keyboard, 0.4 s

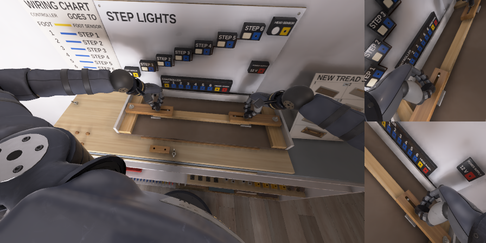R 306 486 379, 0 100 -1, -18 0 98, 13, tips 15 31 124, 23 59 125, 6 60 126, -10 40 59, -21 40 54. L -121 486 425, -1 100 0, -65 -1 -76, 13, tips 16 -31 124, 24 -59 126, 6 -60 125, -10 -42 56, -22 -42 51. Base. Head 26 56. Camera 1469, 0 83 56, 100 0 0

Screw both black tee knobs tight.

R> e29 x13 ring 0 1 -1 little 0 1 -1 L> a1 e29 x13
